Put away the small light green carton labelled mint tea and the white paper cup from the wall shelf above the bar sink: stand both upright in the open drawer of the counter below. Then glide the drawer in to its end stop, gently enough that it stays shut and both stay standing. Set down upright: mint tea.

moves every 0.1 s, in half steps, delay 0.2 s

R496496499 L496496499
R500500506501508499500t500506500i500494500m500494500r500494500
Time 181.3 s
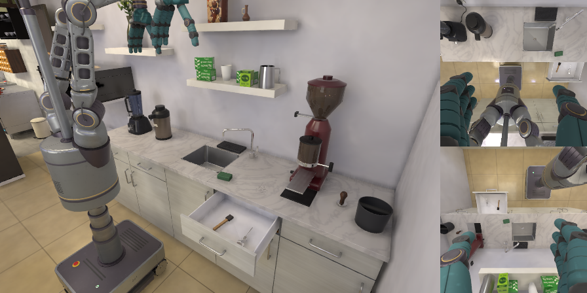C526 R445504557501600500419500558202t500381732i537616735m500616735r463616735e356474519 L375520662500600501581501441201t500620732i537383734m500383734r463383734e279478629

R511508515505522497500t500511500i500489500m500489500r500489500
R524518530508538494500t500511500i500489500m500489500r500489500
R536524541511552494500t500509499i500489499m500489499r500489499 L494498500
R544530550514560494500t500507499i500489499m500489499r500489499
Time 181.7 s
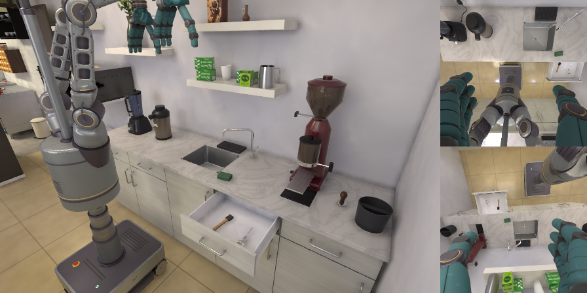C526 R448506560503600503428500570187t500391732i537606735m500606735r463606735e356474519 L375520662499600501581501441201t500620732i537383734m500383734r463383734e280478629

R547532553517564493500t500506500i500489500m500489500r500489500
R545530551518564492500t500507500i500488500m500488500r500488500
R544530550521564492500t500508500i500487500m500487500r500487500 L494496497
R542530552522562493500t500508500i500488500m500488500r500488500
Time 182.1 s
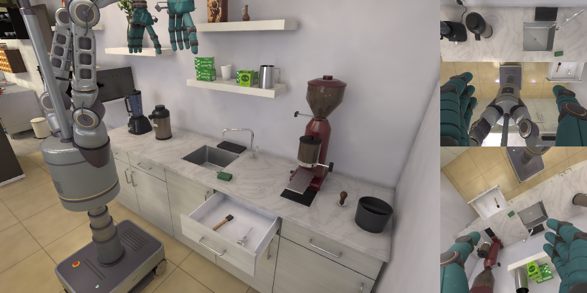C526 R458513571509599509466494594167t500398732i537593735m500593735r463593735e359475520 L376520663499600501581501441201t500620732i537383734m500383734r463383734e279478629

R544530553525562496500t500508500i500488500m500488500r500488500
R547530553525560499500t500509499i500487500m500487500r500487500
R547530553525560499500t500510499i500488500m500488500r500488500
R547532553527560500500t500511499i500489500m500489500r500489500
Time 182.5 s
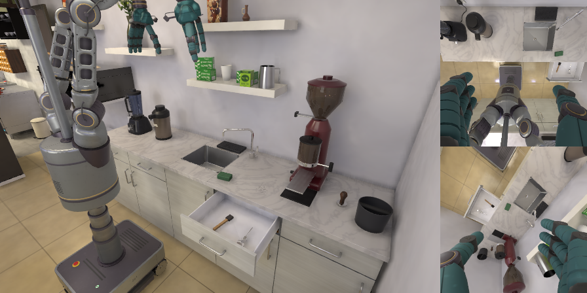C526 R468520582517597518511480597142t500408732i537578734m500578734r463578734e361475520 L375520662500600501581501441201t500620732i537383734m500383734r463383734e279478629

R545530551530562500500t500511500i500495500m500495500r500495500
R544530550531560501500t500511500i500496500m500496500r500496500
R542528552531558501500t500512500
R545530551531558504500t500505500i500499500m500499500r500499500
